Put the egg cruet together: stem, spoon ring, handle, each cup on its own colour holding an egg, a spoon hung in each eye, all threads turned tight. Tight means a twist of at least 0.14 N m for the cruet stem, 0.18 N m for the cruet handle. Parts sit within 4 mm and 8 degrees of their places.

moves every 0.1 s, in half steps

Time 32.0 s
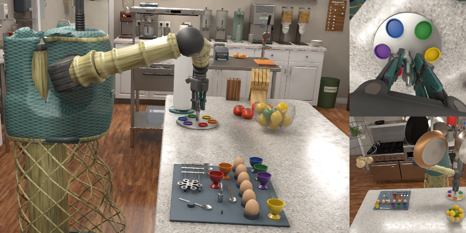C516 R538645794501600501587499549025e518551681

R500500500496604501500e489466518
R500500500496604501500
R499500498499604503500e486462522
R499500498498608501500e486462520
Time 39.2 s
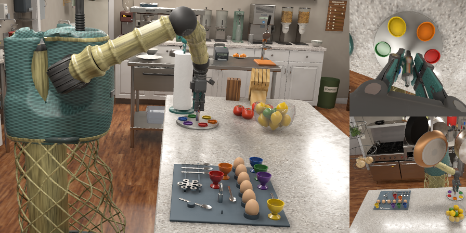C516 R538645794500600501506501400025e510532691

R499500498498610501500
R499500498496610501500e470450542
R499500498496610501500
R499500498496608501500e464452550
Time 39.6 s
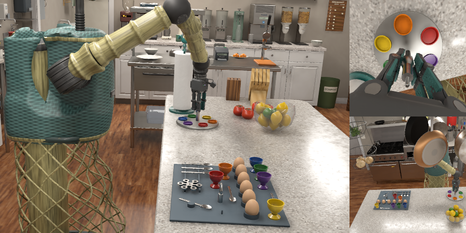C516 R538645794500600501431501428025e504521699

R499500498496610501500e463454553
R501500497496610501500
R501500497496608501500e456456564
R501500497496606501500e456462564
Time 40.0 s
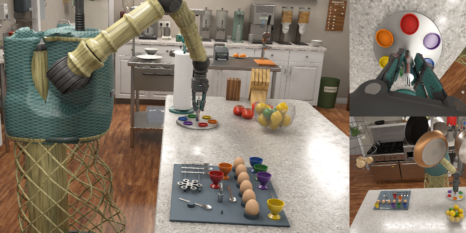C516 R538645794500600502400500502025e495512711

R501498497496576501500
R501498497496532499500
hold
R501498497498500501500
hold
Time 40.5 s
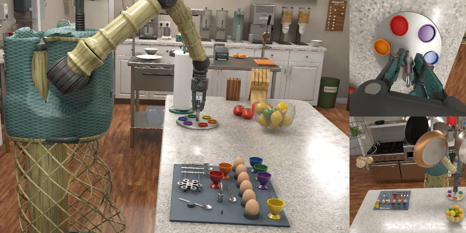C516 R538645794500600501403500526025e490508717

R501498497500498500511
R501498497500466500500e517512475
R499500498500422500500e536530452
R500500500500396500500e544542443
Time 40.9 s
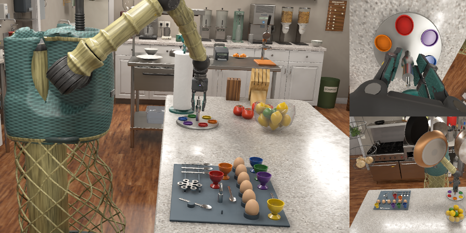C516 R538645794500600501400500499036e494511712

R500500500500390500500e544546443
R499500503500390500500e543548445
R499500503500392500500e539550448
R500500500500390500500
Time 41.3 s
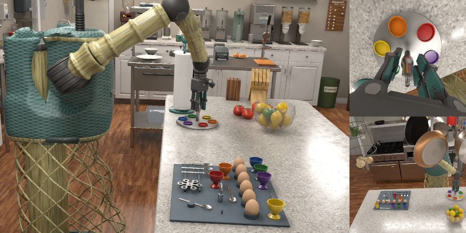C516 R538645794500600500433500426036e503521700

R500500500500390500500e534550457
R498500501500390500500
R498502501500390500500e529552462
R498502501502392499500
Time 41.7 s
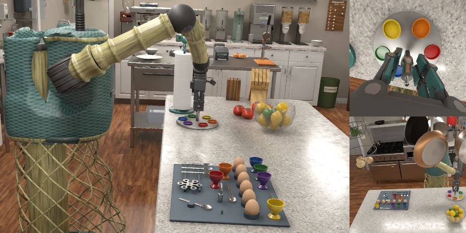C516 R538645794500600499510499400036e510532691

R500500500503392501500e523550469
R501498502500390500500e521546474
R499500503500390500500e520548478
R500500500500394500500
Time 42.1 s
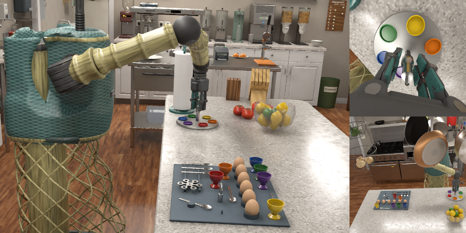C516 R538644794500600500579500439036e514542685

R500502500500394500500e515540482
R498500501500394500500e515542482
R498502501500394500500
R500500500502396499500e510534486
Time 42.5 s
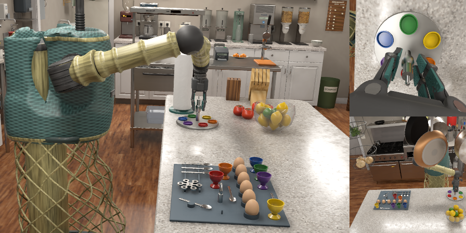C516 R538645794500600499599500514036e517550682

R500500500502396499500e509536484
R500500500500396500500e509534489
R498500501500396500500
R499498503500396500500e508528491
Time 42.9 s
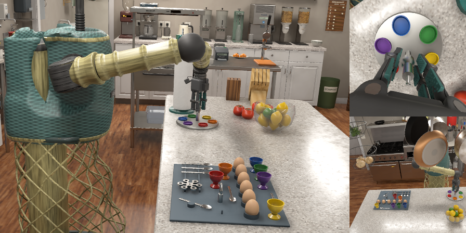C516 R538645794500600500560500580036e519557679

R499500503502396499500
R500502500502396499500e506530494
R501500497500396500500e506530492
R500500500500396500500e506530492
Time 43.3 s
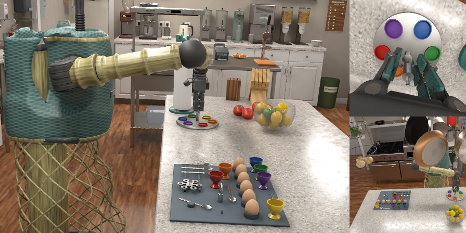C516 R538645794500600500486500599036e521563677

R501498502500396500500
R498502501500408500464e503518497
R500500500500482500500
R500500500500562500500e498490501
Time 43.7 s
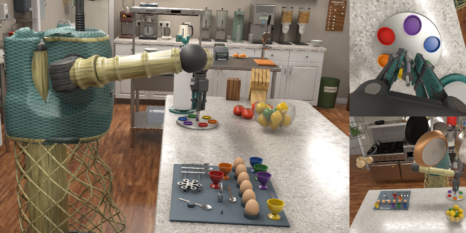C516 R538645794500600500438500579026e521566677

R500498500500600500500e497482503
R500498500500604500500e496476506
R500498500500606500500e494472508
R500498500498604501500e494474508
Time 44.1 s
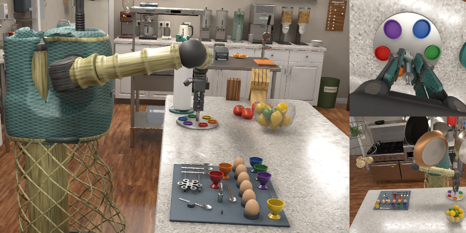C516 R538645794500600500510499600025e520562678

R500498500498604501500e494474508
R500498500498604501500
R500498500498604501500e492466513
R500498500498604501500e492470513
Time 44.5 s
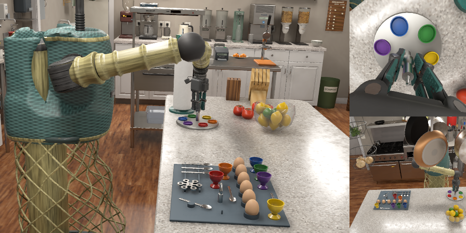C516 R538645794500600501578499563025e519555679

R500498500498602501500e493470515
R500498500496604501500e491466518
R500498500496604501500e489466518
R500498500498606501500
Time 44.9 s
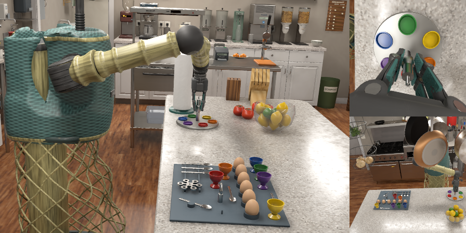C516 R538645794500600500600500491025e517548682

R499498498498606501500e487462517
R499498498498608501500
R499498498499610503500e484460522
R499498498498608501500e482460523
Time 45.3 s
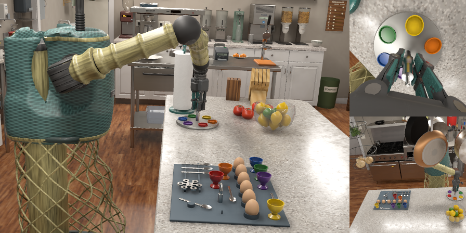C516 R538645794500600500562500421025e513539687

R499498498498608501500
R499498498498610501500e477452531
R499498498498610501500
R499498498498610501500e474452536
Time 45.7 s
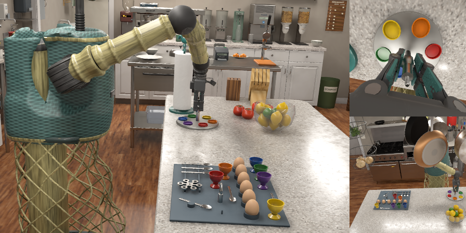C516 R538645794500600501485501401025e509529693

R499498498496610501500
R499498498496610501500e468450547
R499498498496610501500
R499498498496608501500e459452554
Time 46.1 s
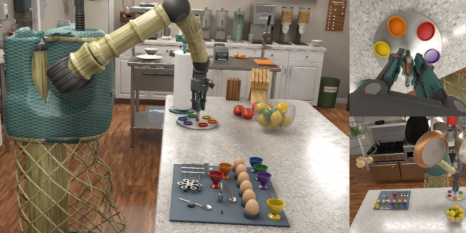C516 R538645794500600502417501444025e502519702

R501498497496608501500e458456557
R501498497496610501500e456456562
R501498497496594501500
R501498497496552501500e478480533
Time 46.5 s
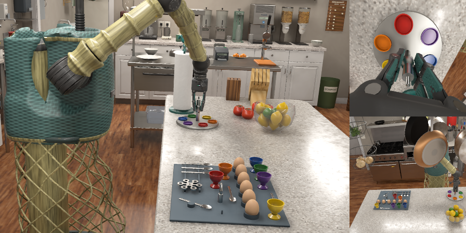C516 R538645794500600502402500518025e493510713

hold
hold
R501498497497452499511e519516475
R501498497500406500500
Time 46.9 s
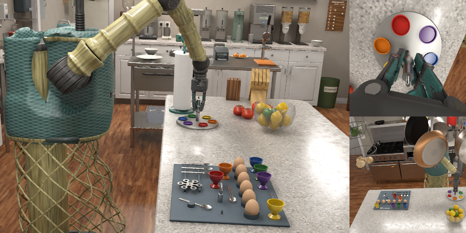C516 R538645794500600500401500511025e494511713

R501498497500388500500e544544438
R499500498500388500500
R497502503500388500500e541552448
R498500505500390500500
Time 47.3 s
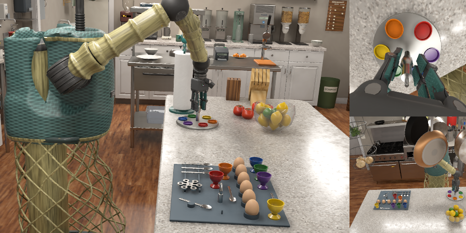C516 R538644794500600500425500434036e503521700

R500502500500388500500e537554454
R502500499500388500500
R500500500501388502500e529554461
R499500503501390502500e526554466
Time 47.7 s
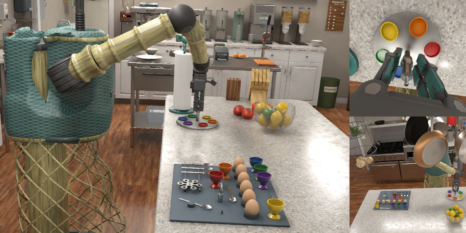C516 R538645794500600500499500400036e510532691

R498500501502390499500e523550469
R500500500502388499500e521546474
R498500501500392500500e518544479
R499500503500394500500
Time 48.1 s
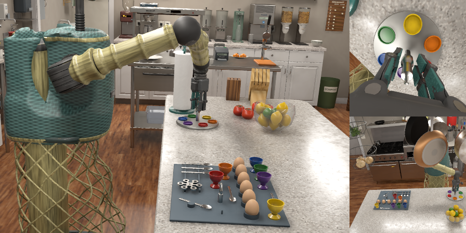C516 R538645794500600500573500432036e515542685

R499500503500396500500e515538482
R500500500502394499500
R499502498502394499500e511536483
R500500500500394500500e510536486
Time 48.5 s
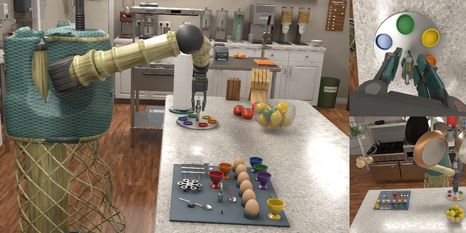C516 R538645794500600500600500494036e517550682

R500500500500394500500e511538488
R501500502500396500500e509532489
R498502501502394499500e508530493
R498500501502394499500e508530491
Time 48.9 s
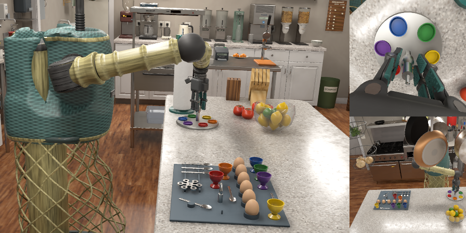C516 R538645794500600500567500574036e519557679

R498500501500394500500e507530489
R500500500500394500500e506528494
R501500502502394499500e505524496
R500498500502396499500e504524494
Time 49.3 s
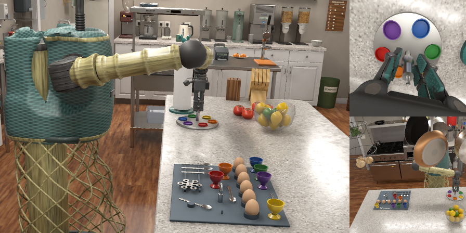C516 R538645794500600500494500600036e521563678

R500500500500426500464
R500502500500502500500e500500500
R500500500500572500500e497484503
R500498500499600498500e496478506
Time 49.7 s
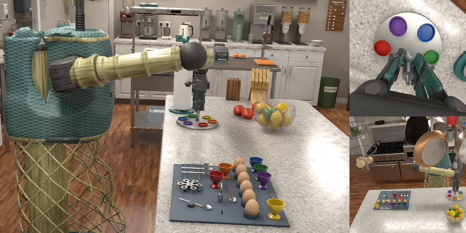C516 R538645794500600500488500599026e521564677

R500498500498604501500
R500498500498602501500e494472508
R500498500498604501500e494474508
R500498500498604501500e493470511
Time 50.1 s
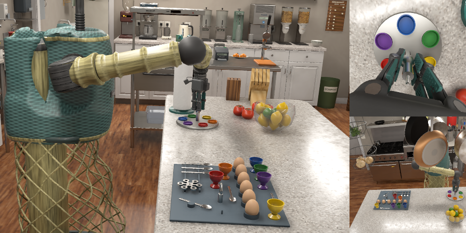C516 R538645794500600501561500579025e520559678

R500498500498604501500e492466513
R500498500498602501500e492468513
R500498500496602501500e491468516
R500498500496604501500e489464518
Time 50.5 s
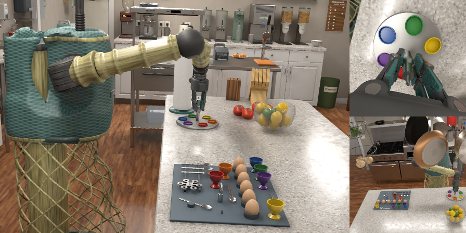C516 R538645794500600501599499514025e518552681

R500498500496606501500e489464518
R500498500498606501500
R500498500499606503500e488464519
R500498500499608503500e486464520
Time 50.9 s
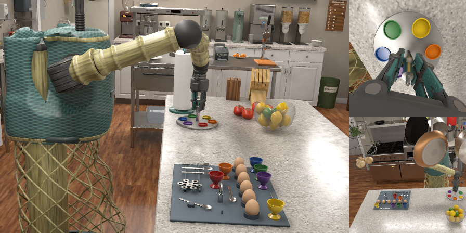C516 R538645794501600500579500439025e515543685

R500498500499608503500e484460522
R500498500499608503500e482458523
R500498500498608501500e481458525
R499498498498610501500
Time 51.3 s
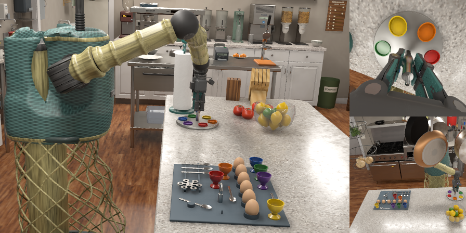C516 R538645794500600500510500401025e511534690

R499498498498610501500e474450534
R501498497498610501500
R499498498498610501500e468450543
R499498498497582499500
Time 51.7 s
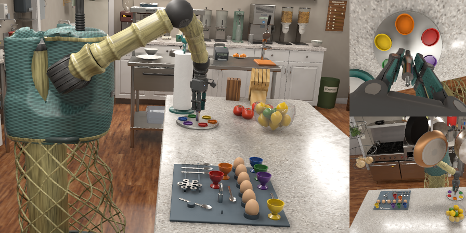C516 R538645794499600501443500418026e505524697

R499498498497540499500
hold
hold
R501498497500502500521
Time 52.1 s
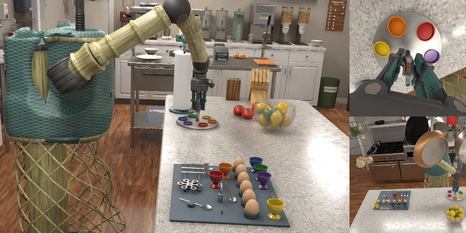C516 R538645794500600500424500435025e503521700

hold
hold
hold
hold
hold
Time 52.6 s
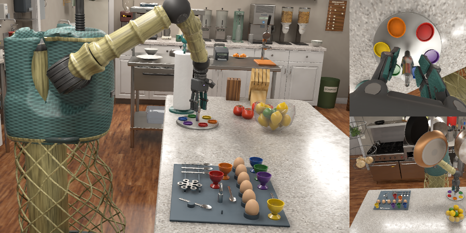C516 R538645794500600500423500436047e503521700

hold
R500498500
R500482500e499496492
R503464497e496490482
R519450476500498500500
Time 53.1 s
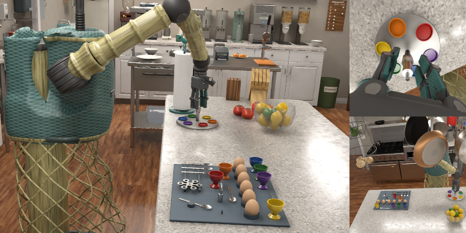C516 R538641794500600500423500436047e503520698

R538450455500496500500
R554470435501494502500e502504438
R566492420501492502505e512520430
R568506413500492500500e512524430
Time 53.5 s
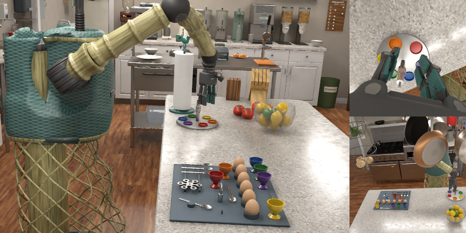C516 R549634781499600501426500433049e503520685

R564506408499490498500e508520432
R547504403500490500500e502516425
R535504399500490500505e494510422
R518506392497490499500e486506416
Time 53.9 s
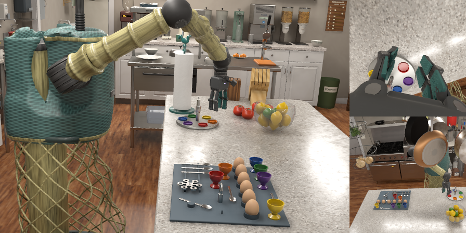C516 R560635760500600501431500428057e503524668

R501506392498488501500e479500414
R486504393500488500500e471496410
R476504394500488500506e465494410
R472504393500488500500e461496410
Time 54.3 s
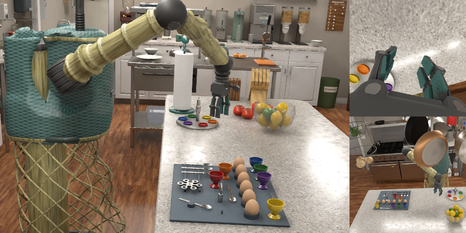C516 R558636736500600501438501422063e497523649

R472506393498490501500e457498411
R473506395498490501500e456502414
R471504396498488501505e451504413
R470504394498488501500e447506413
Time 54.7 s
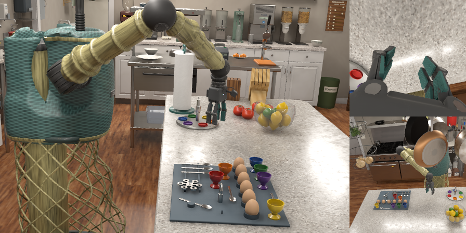C516 R552638713500600501445501417068e487524629

R470506394498488501500e446510415
R472506393500488500500e442512416
R473504395500490500506e439514420
R472504393499490503500e435518423
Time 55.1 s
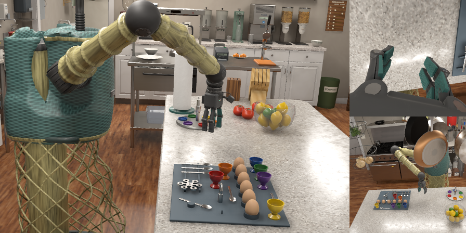C516 R546639690500600501452501412074e474526610

R470504394498488501500e434522425
R472504393498488501500e430522427
R473506395498488501505e430524433
R473506395498488501500e427530434
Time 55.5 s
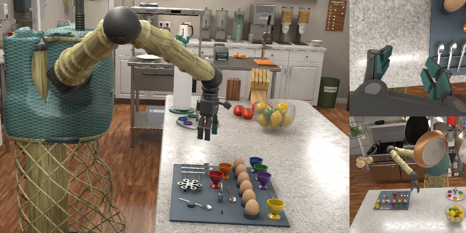C516 R540640666500600501461501408079e459532593

R472504393498490501500e424532437
R472504393498490501500e422532440
R472504393498488501505e422534444
R473504395498488501500e424538450
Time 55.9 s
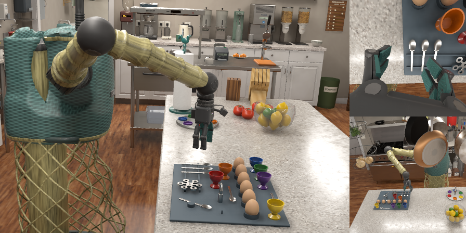C516 R533642643500600501469501405084e441540580

R473504395498490501500e423540454
R472504393498490501500e422542457
R474504393498488501508e423546461
R473504395498488501500e427548466
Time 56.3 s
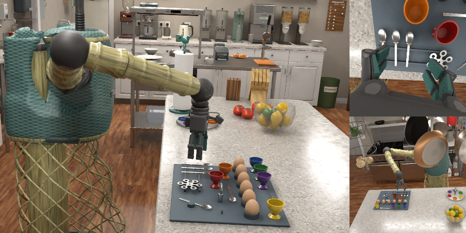C516 R527643620500600501477501403092e424550570

R474504395498490501500e431548471
R475506401498490501500e437546475
R477510413498490501500e449542481
R487520443e471528489
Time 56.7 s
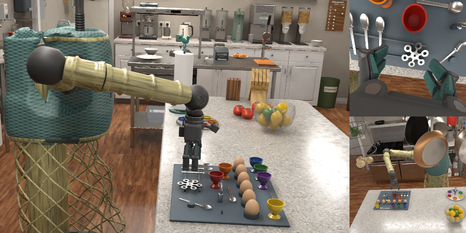C516 R521645598500600501485501401092e410560564

R495526474498498501500
R500518494
hold
hold
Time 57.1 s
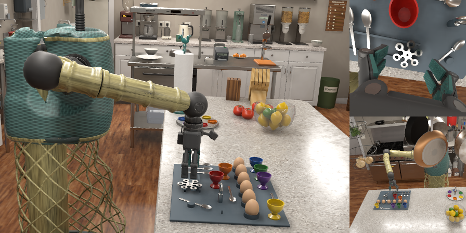C516 R521649595500600501486501401092e409562563

hold
hold
hold
R501512502
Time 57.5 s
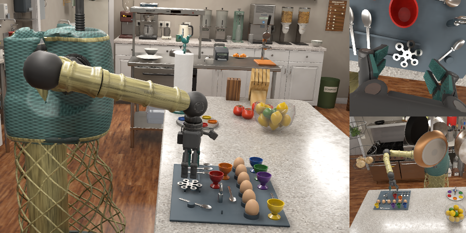C516 R521649595500600500486500401092e409562563

R501526502
R500542500500502500500
R502550499
R501542502500502500500
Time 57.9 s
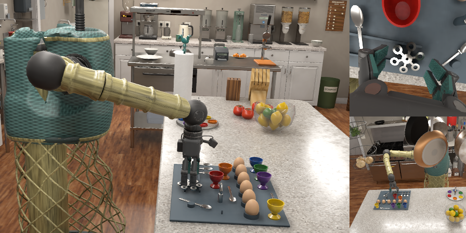C516 R521657595499600500485500401092e411563563

R499524503
R499510503
hold
hold
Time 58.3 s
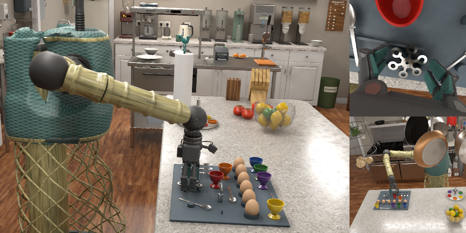C516 R521661595500600500484500401092e412563564

R500500500499500498469
hold
R499498503
hold
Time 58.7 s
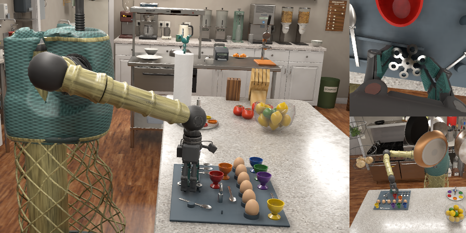C516 R521661595500600500484500401076e412563563

hold
hold
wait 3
R499498504
Re502506499
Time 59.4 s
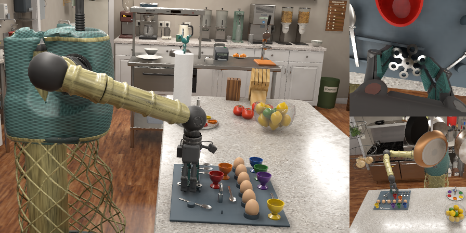C516 R521661595500600500484500401076e412563563

R501498502
hold
R501496502
R499482504
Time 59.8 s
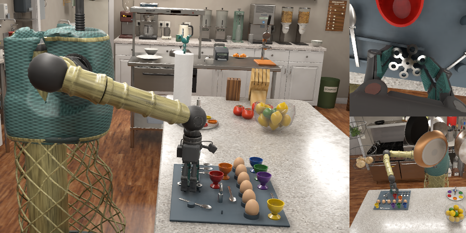C516 R521661595500600500484500401076e412564563

R500466513500496500500
R503462539500486500500
R506468566499476503500
R509476588499468503500e543470515
